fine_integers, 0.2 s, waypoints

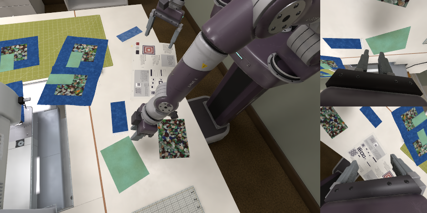R 391 -116 243, 37 17 -91, 74 -65 18, 94. L 575 191 111, 42 0 -91, 23 97 11, 30. Camera 602 391 676, -23 -43 -87, -94 32 9
39088,-11649,24273,27683,13180,6534,9400,57473,19131,11120,3534,26856,758,2978

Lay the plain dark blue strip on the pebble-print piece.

39094,-11663,24273,27691,13190,6536,9400,59591,16281,9436,1578,27347,1246,2978
